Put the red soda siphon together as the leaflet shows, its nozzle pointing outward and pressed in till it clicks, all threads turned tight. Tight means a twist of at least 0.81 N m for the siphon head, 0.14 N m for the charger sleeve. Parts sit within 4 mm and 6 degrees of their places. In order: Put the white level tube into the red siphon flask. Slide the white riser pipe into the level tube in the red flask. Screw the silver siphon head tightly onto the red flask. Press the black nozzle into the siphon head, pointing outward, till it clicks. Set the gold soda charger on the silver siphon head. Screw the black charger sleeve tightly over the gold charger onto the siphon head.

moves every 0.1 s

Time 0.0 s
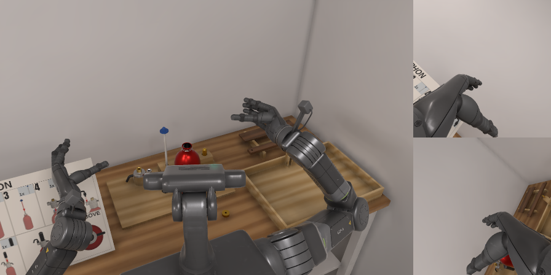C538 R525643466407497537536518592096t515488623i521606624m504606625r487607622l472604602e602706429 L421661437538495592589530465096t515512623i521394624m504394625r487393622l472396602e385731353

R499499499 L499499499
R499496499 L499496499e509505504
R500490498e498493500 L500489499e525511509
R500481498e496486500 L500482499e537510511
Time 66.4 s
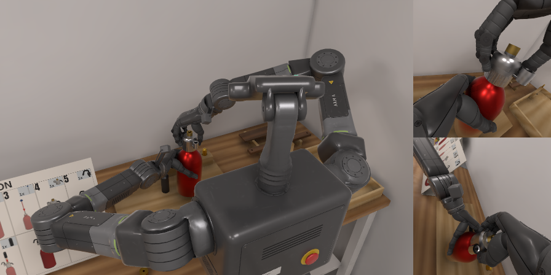C538 R486693491499600499404500529043t503515623i522571625m504576626r490574622l472569609e586625490 L488720493581555521525501403082t516505624i522408625m504408627r487407621l473413610e411683395

Rt502498500i500504500m500504500r499503500l500505500 Lt504457501i498530498r500507501
Rt507492500i500510500m500508500r499508500l501510500
Rt508490501i499514501m500513500r498515499l500517501 Lt502457501l500499500
Rt508492501i499512501r497517499l501513501
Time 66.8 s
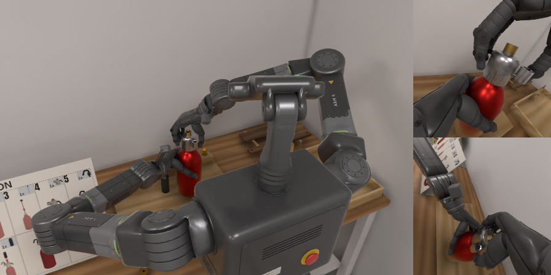C538 R486693491499600499405500530059t509509623i522582625m504585625r489582622l471581610e586625490 L488720493581555522526501403083t516505624i520408624m504408627r487407622l472413610e411683395

Rt505497501i499506500m500505500r497515499 Lt500457500r501506500l501499500
Rm500499500r497510499l501503499
Rt502501500r499500500
R501490499r501493501 Lt500458501i500531498l499500500
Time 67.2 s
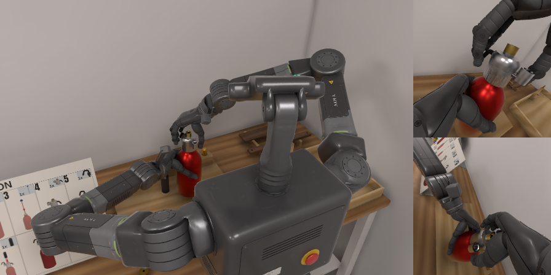C538 R486692491499600499405500530067t514506624i521588625m504588625r486596621l473589609e586625490 L488720493581555522526502403082t514505624i521408625m504408627r487407622l473412610e411684394

R501476499r502491501l500501500e503489495
R501463502501499501500e506485493
R502457507503497502500e509488494
R505459521508492505500e516498497
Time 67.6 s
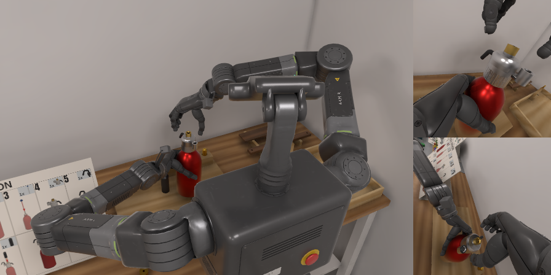C538 R486678493497600502404497527066t515506624i521588625m504588625r488588622l472590609e589620487 L488720492581555522526501403083t513506624i521408625m504408627r487407622l472413610e411684394

R508466536513487508500e521510501
R510481545516484510500e523522505
R510498546517483509500e519528507 Lt500456501r501507500l500499500
R508517537515484506500
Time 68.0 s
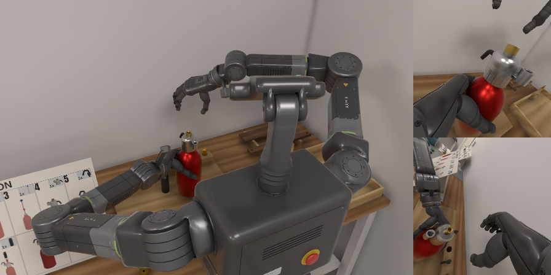C538 R488672512481596521402480503066t515506624i521588625m504588625r488588622l472590609e597627489 L488720493581555522526501403083t513506624i521408625m504408627r487407622l472412610e411684394

R505532523511486503500
R502545514503485497500
R501554514496484490500
R500559515491483486500e465536512
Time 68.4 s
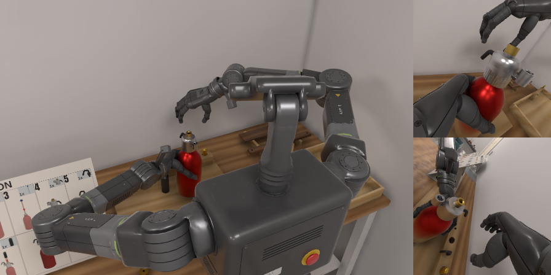C538 R489692519484597518403487481066t515506624i521588625m504588625r488588622l472590609e595642493 L488720493581555522526501403083t512506624i521408625m504408627r487407622l472411609e411684394

R499558514489484486500e461533508
R500554511489486489500e459533506
R500549509491488492500e462531502
R501542506494492494500
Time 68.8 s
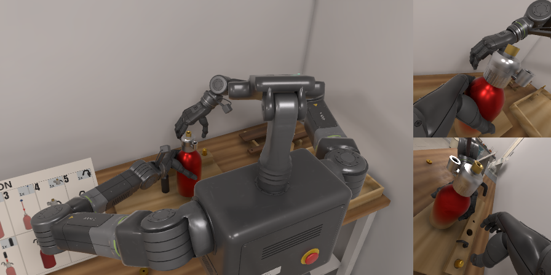C538 R489714523497600502407498464066t515506624i521588625m504588625r488588622l472590609e579655495 L488720493581555522526501403083t512506624i521408625m504408627r487407622l472411609e411683394

R501535503497495496500
R501519501499498498500
R501508500
R501500500
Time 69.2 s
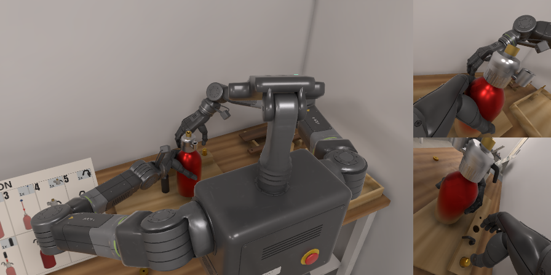C538 R489722524500600500408500461066t515506624i521588625m504588625r488588622l472590609e574661494 L488720493581555522526501403083t512506624i521408625m504408627r487407622l472411609e411684394

hold
hold
hold
hold
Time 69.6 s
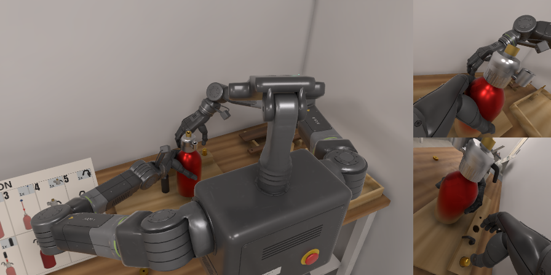C538 R489722524500600500408500461066t515506624i521588625m504588625r488588622l472590609e574661494 L488720493581555522526501403083t512506624i521408625m504408627r487407622l472411609e411684394

Rt500499500i500501500m500497499
Rt500494501i498507501m500483494r500489498l500497501
Rt500488501i496513500m501467478r500471487l503475500
Rt500485499i495514498m502464462r501457465l507453483
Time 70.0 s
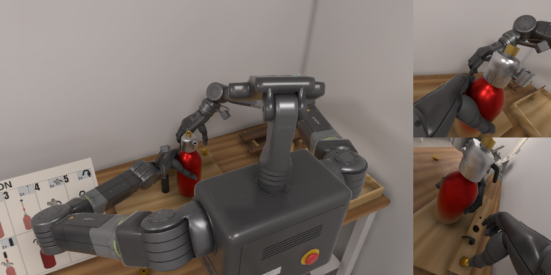C538 R489721524500600500408500461068t515496625i518599626m504560610r488565613l475572611e574661494 L488720493581555522526501403083t512506624i521408625m504408627r487407622l472411609e411684394

Rt500488498i496510498m502475462r502466454l506455458
Rm501490477r501484465l501478456
Rl501498473
Rm500499494r501500496l501501491
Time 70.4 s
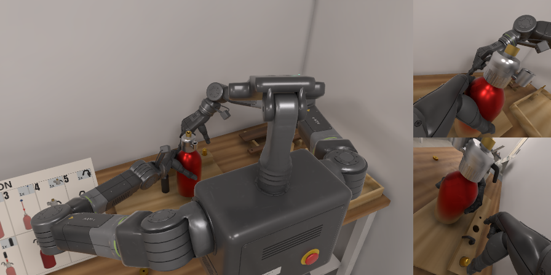C538 R489721524500600500408500461071t515488623i515604624m506544579r489540571l479538564e574661494 L488720493581555522526501403083t512506624i521408625m504408627r487407622l472411609e411684394

Rm500500495r501500498l501500498
Rr500500498l501500498
Rr500500498
Rr500500498l500500498
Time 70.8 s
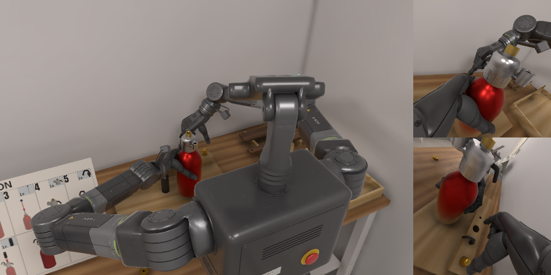C538 R489721524500600500408500461071t515487623i515604624m506544574r490540569l479538562e574661494 L488720493581555522526501403083t512506624i521408625m504408627r487407622l472411609e411684394

Rr500500498
Rr500500498l500500499
Rl500501499
Rr500501499
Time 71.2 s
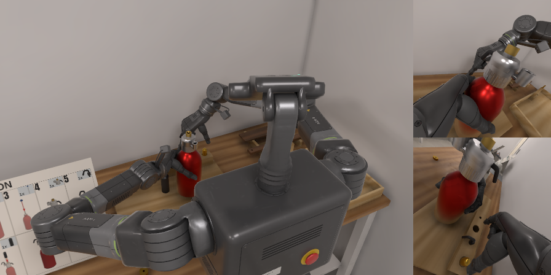C538 R489721524500600500408500461071t515487623i515604624m506544574r490540567l479539560e574661494 L488720493581555522526501403083t512506624i521408625m504408627r487407622l472411609e411684394

hold
hold
hold
hold
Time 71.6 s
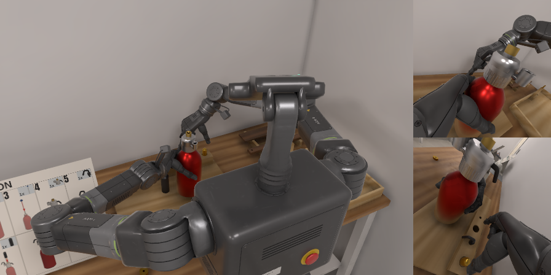C538 R489721524500600500408500461071t515487623i515604624m506544574r490540566l479539560e574661494 L488720493581555522526501403083t512506624i521408625m504408627r487407622l472411609e411684394

hold
hold
hold
hold
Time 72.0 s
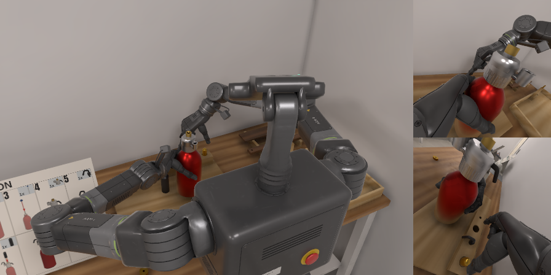C538 R489721524500600500408500461071t515487623i515604624m506544574r490540566l479539560e574661494 L488720493581555522526501403083t512506624i521408625m504408627r487407622l472411609e411684394

hold
hold
hold
hold
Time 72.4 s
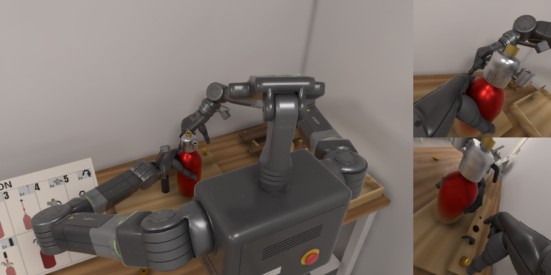C538 R489721524500600500408500461071t515487623i515604624m506544574r490540566l479539560e574661494 L488720493581555522526501403083t512506624i521408625m504408627r487407622l472411609e411684394

hold
hold
hold
hold
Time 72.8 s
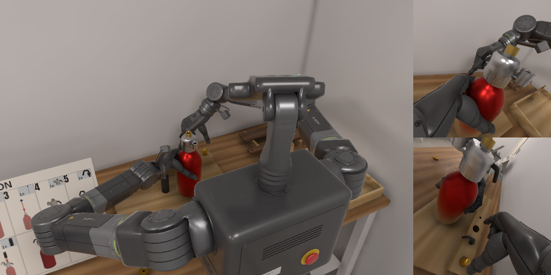C538 R489721524500600500408500461071t515487623i515604624m506544574r490540566l479539560e574661494 L488720493581555522526501403083t512506624i521408625m504408627r487407622l472411609e411684394

Lt502457501m501530492r501507501l500501500
hold
hold
Lr501506500l500502500
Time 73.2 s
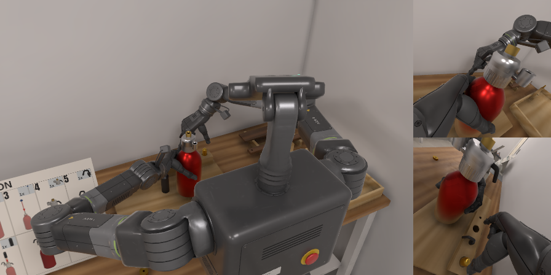C538 R489721524500600500408500461071t515487623i515604624m506544574r490540566l479539560e574661494 L488720492581555522526501403083t512506624i522408625m505408627r488407622l472412609e411684394

Rt500509501i500496501
Rt500515501i500490501
Rt500515501i500488501 Ll500503501
Rt500513500
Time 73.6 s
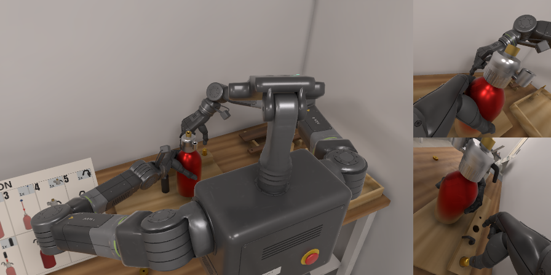C538 R489721524500600500408500461050t515503624i515592626m506544574r490540566l479539560e574661494 L488720493581555522526501403083t512506624i522408625m505408627r488407622l472413609e411684394

Rt500513500i500491499
Rt500513500i500491499
Rt500512500i500490500 Lt502457501l501501500
Rt500510500i500488500
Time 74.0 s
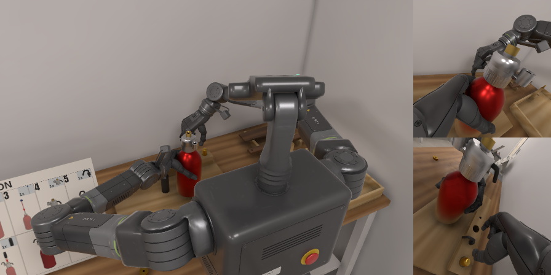C538 R489721524500600500408500461028t515518624i515580625m506544574r490540566l479539560e574661494 L488720493581555522526501403083t512506624i522408625m505408627r488407622l472413609e411684394

Rt501509500i500488500
Rt500508500i500488500
Rt501506499i501492499m500500499r500500499l500500499
Rt500498500i500499500m500500501r500499500l501500500
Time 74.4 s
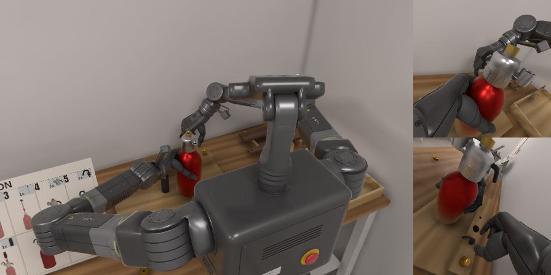C538 R489721524500600500408500461013t515527624i516567625m506543573r490540566l479539559e574661494 L488720493581555522526501403083t512506624i522408625m505408627r488407622l473413609e411684394

Rt500499500i500499500m500500501r500499500l501500500
Rt501514496i501484496m500500499r500500499l500500499
Rt500500501i499500500m500501500r500501500l499500500
Rt500505499i500496499m501500500
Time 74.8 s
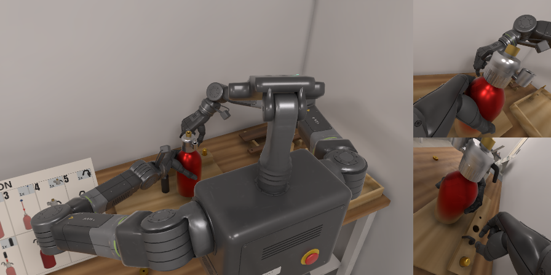C538 R489721524500600500408500461007t515531623i516562624m506544574r490540566l478539559e574661494 L488720493581555522526501403083t512506624i522408625m505408627r488407622l473413609e411684394

R501502499500499500500t499494502i499507502m500500501l500500501
R499511498500498500500
R498520498500497501500
R499523498
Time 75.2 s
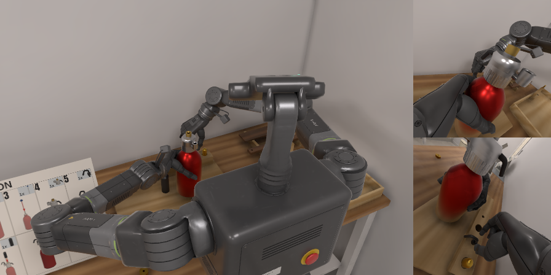C538 R488727524499600500409500459012t515527625i515565625m506544574r490541566l478539560e572664494 L488720493581555522526501403083t512506624i522408625m505408627r488407622l473413609e411684394

R500518499500499500500
R501509499
Lt503457501m499529492l500502501
hold
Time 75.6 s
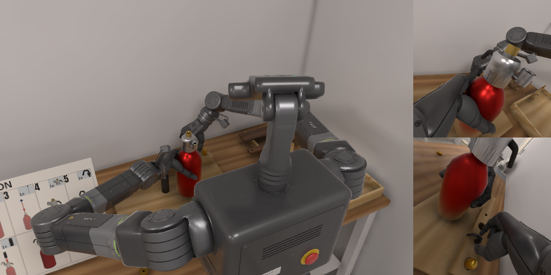C538 R488731524500600500409500458012t515527625i515566625m506544574r490541566l478539560e571667493 L488720493581555522526501403083t512506624i521408625m504408627r488407622l472413610e411684394

hold
Rt500506500i500495500
Rt500507500 Ll501500500
Ri500494500
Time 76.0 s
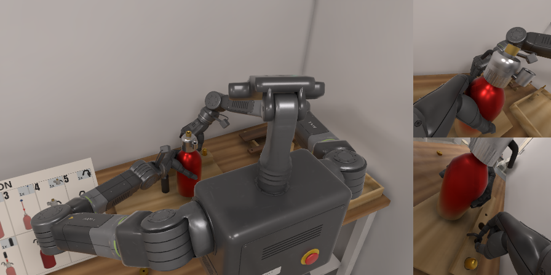C538 R488731524500600500409500458005t515533625i515561626m506544574r490541566l478539560e571667493 L488720493581555522526501403083t513506624i521408625m504408627r488407622l472412610e411684394

Rt501505500i501494500
Rt500505500i501494500
Rt500505500i501494500
Rt500503499i500496499
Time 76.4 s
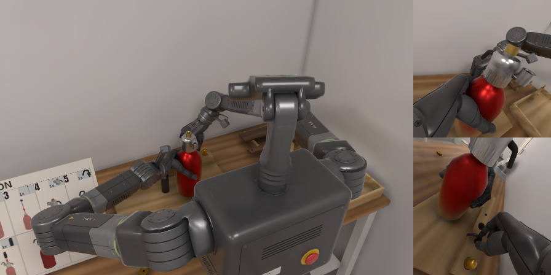C538 R488731524500600500409500458000t515536625i516557627m506544574r490541566l478539560e571667493 L488720493581555522526501403083t513506624i521408625m504408627r488407622l473412610e411684394

Rt501507497i501492497m500500498r500500498l501500499
R501495499t501508497m500500497r500500497l501500497
R501483499t501511497i502489497m500500497e501489502
R501467498500499500500t501511497i502489496m500500497r500500497l500500497e503481503
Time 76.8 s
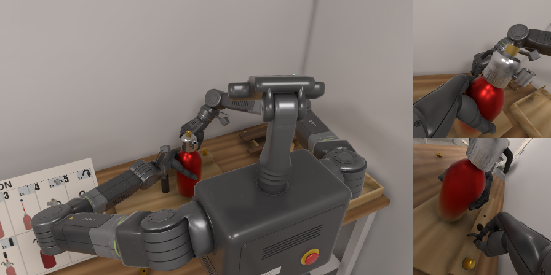C538 R488727524500600500409500458000t515537624i516556626m506544571r490540563l479539557e571666493 L488720493581555522526501403083t513506624i521408625m504408627r488407622l473412610e411684394

R502455495t501512496i502487495m500500497r500500497e508475503 Lt501458501l499501500
R502447492499498501500t501513496i502486495m500500497r500500497l501501498e509472502
R501443489499497501500t501514495m500500497r500500497l501501498
R501440487499497501500 Ll501502500
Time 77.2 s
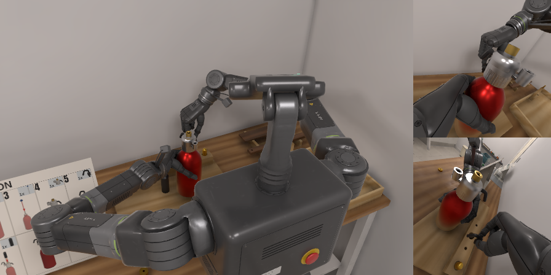C538 R489705520499600499411499455000t514538624i516555626m506544568r490540560l479540554e575654495 L488720493581555522526501403083t512506624i521408625m504408627r488407622l472412609e411683394

R501440484499496500500t502510497i502490496m500500497r500501497l500500498
R502439482499496500500t501506498i501493497m500500497e504472498
R502440477499496501500m500501498l500501499e506471497
R503447469498496501500t501507498i501493498r499501500l500501500e510474496
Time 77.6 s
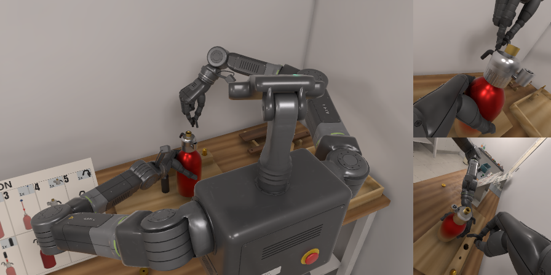C538 R490681512498600498413497451000t515537624i516555625m506545565r490541557l479541552e578643494 L488720493581555522526501403083t512506624i521408625m504408627r488407622l472413609e411684394

R504458457498495501500m500500501e514478496 Lt501458501r500506501l500503501
R504472449499495501500t501508498
R504489446499496501500t502509498i502491497
R504503451499497500500t502510497i502490496m500500499r500501499l500500499
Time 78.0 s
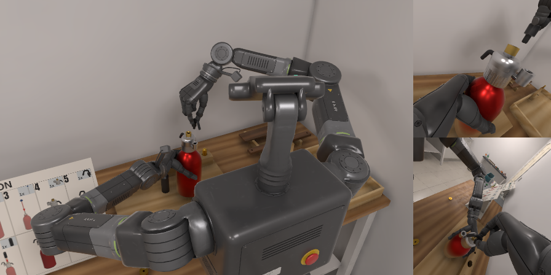C538 R491672495497600497416496446000t515537625i516556626m506544566r490542558l479541553e585636493 L488720493581555522526501403083t512506624i521408625m504408627r487407622l472413610e411684394

R503514466499498500500t502511496i502488495m500501498e510503500
R502516481t501510497i501490497r500501498l500501499
R501511492t501507498i500494498m500500499r500500499
Rm500499501r500500501l501500500
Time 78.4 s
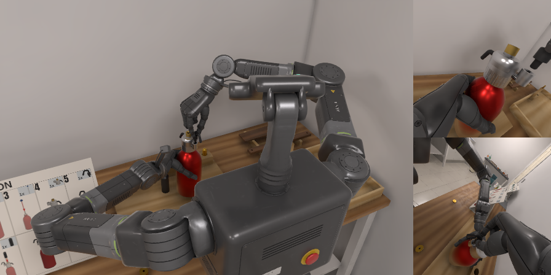C538 R492678485497600496417496444000t515537625i516556626m506545564r490543556l478542552e588638493 L488720493581555522526501403083t512506624i521408625m504408627r487407622l472413610e411684394

Ri501493498l501499501
hold
R501498499499499500500
R501501500499498501500
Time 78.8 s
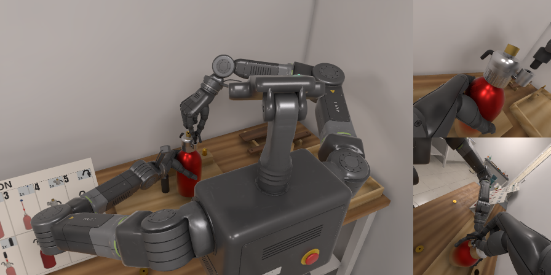C538 R492677485497600495417495444000t515537625i516556626m506544565r490543558l479541552e588638493 L488720493581555522526501403083t512506624i521408625m504408627r487407622l472413610e411684394

R500504501499497502500
R500507500 Lt500458501r501505500l501502500
R501508499
R501506498500499500500
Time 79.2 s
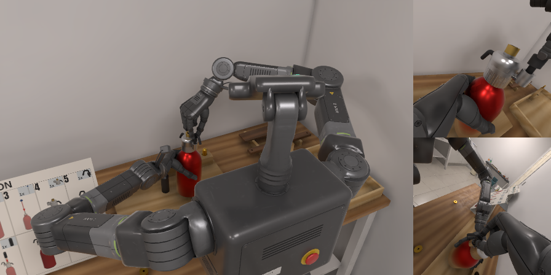C538 R492680485496600494419493442000t515537625i516556626m506544565r490543558l479541552e588640494 L488720492581555522526501403083t511506624i521408625m504408627r487407622l472413609e411684394

R501504499t501508498i501491497m500500501r500499501
Rt501509497i501490496m500501500r500499500
Rt502510497i502489496m500500499r500500499l500500499
Rt502512496i502488495m500500498r500501498l500501499
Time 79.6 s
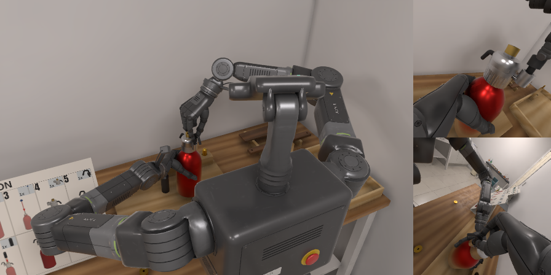C538 R492680485496600494419493441000t515537625i516555626m506545565r490542557l478541552e588641494 L488720492581554522526501403083t511506624i521409625m504408627r487407622l472413609e411684394

R502504500t502514495i503486495m500500498
R503507500
R503510500i502486495l500500499
R503512500
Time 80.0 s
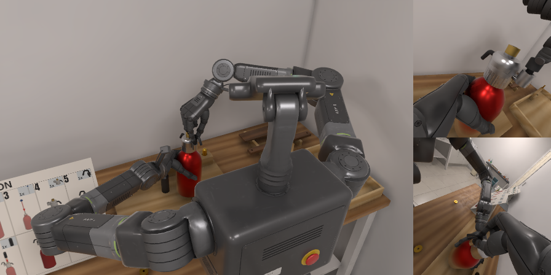C538 R492681485495600494419493441000t515538624i517555626m506545563r490543557l478542551e588642494 L488720492581555522526502403083t511506624i521409625m504408627r487407622l472413609e411684394

R503514500
R504516501 Lt503458501l500503501
R504518502
hold
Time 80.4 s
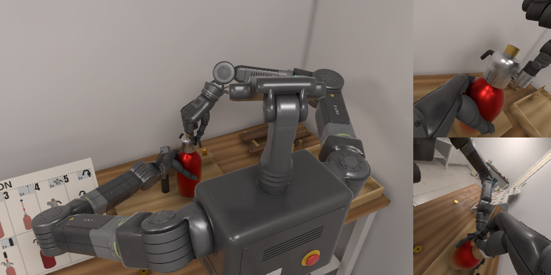C538 R492683484494600494420492441000t515539624i516556626m506545563r490543556l478542551e589643494 L488720492581554523526502403082t511505624i521408625m504408627r487406622l472413609e411684394

hold
R503509503
R502504503e501496499 Lt504459501m500530492r500506500
R502499504
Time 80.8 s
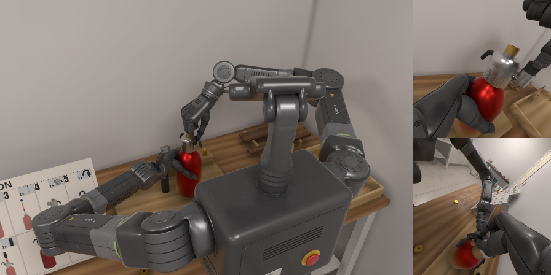C538 R493682485495600494419493441000t515539624i516556626m506545563r490543556l478542551e589642494 L488720493581555523526502403082t512505624i521408625m504408627r487407622l472413609e411684394

R501495503
R501495501 L501499499
Rt501511496i502487495r500501499
Rt501512496i502486495
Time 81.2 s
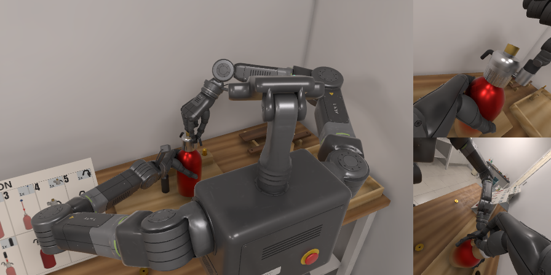C538 R493682486496600494419493441000t515539624i516556626m506545563r490543556l478542551e588641494 L488720493581555522526501403082t514505624i521408625m504408627r487407622l472413610e411684395

Rt502513496
Lt500458501i500531498r501506500
R501499499t502514495
hold
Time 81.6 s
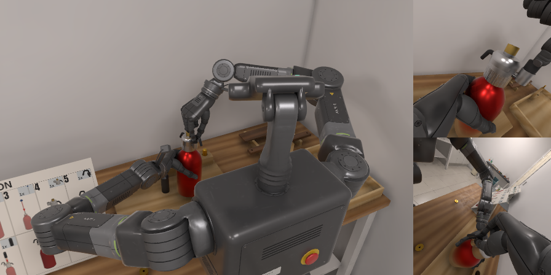C538 R493682486496600494419493441000t514539624i516555626m506545563r490543556l478542551e588641494 L488720493581555522526501403082t513506624i521408625m504408627r487407622l472413610e411684394

Lt499458501l501502500
hold
hold
hold
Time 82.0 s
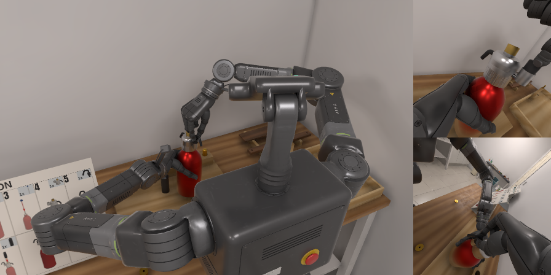C538 R493682486496600494419493441000t514539624i516556626m506545563r490543556l478542551e589641494 L488720493581555522526501403083t513506624i521408625m504408627r487407622l472413609e411684394

hold
Lt498458501l500503501
Rt502509497i502490497
Rt500503499i500497499
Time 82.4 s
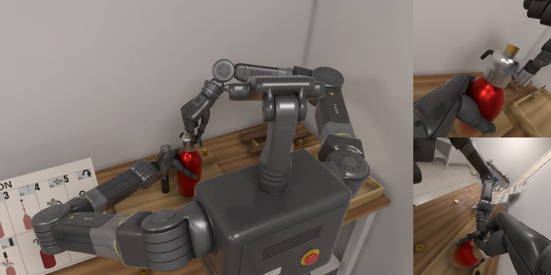C538 R493682486496600494419493441000t515539624i516556626m506545563r490543556l478542551e588641494 L488720493581555522526501403083t513506624i521409625m504408627r487407622l472414610e411683394

R501499499t500499500i500501500
Rt500499500 Lt498458501l501502500
Rt500498500i500501500
Rt500497500i500502500
